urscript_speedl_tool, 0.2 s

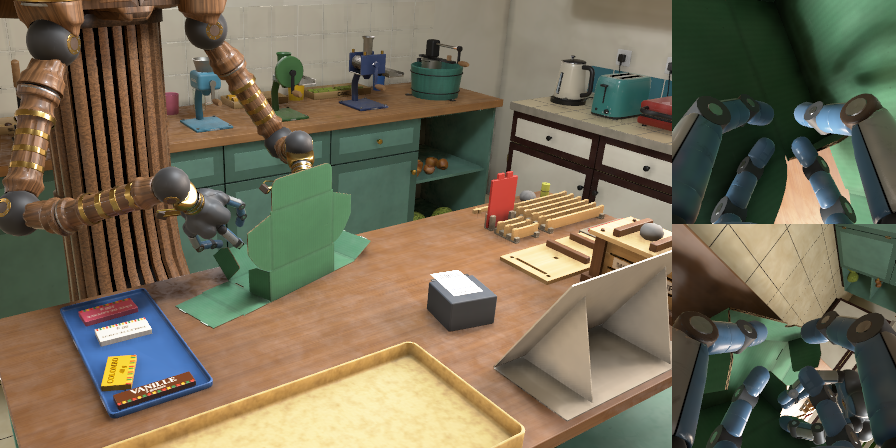R -260 692 1562, 31 68 66, 67 -65 35, 53, tips 0 -36 179, 36 0 179, 0 36 179, -36 0 179. L -47 703 1585, 16 63 -76, -80 54 28, 37, tips 0 28 179, 28 0 179, 0 -28 179, -26 0 179. Base. Camera 807, 1 39 92, 100 -2 0

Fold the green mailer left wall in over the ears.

speedl(in_tool([-0.050, -0.001, 0.004, -0.01, 0.01, 0.05]), a=5) # right
rq_move(187) # right
set_thumb([0.000, 0.000, 0.000]) # right
set_index([0.000, 0.000, 0.000]) # right
set_middle([0.000, 0.000, 0.000]) # right
set_ring([0.000, 0.000, 0.000]) # right
speedl(in_tool([0.000, 0.000, 0.000, 0.00, 0.00, 0.00]), a=5) # left
rq_move(208) # left
set_thumb([0.000, 0.000, 0.000]) # left
set_index([0.000, 0.000, 0.000]) # left
set_middle([0.000, 0.000, 0.000]) # left
set_ring([-0.006, 0.000, 0.001]) # left
set_base([0.000, 0.000, 0.00])
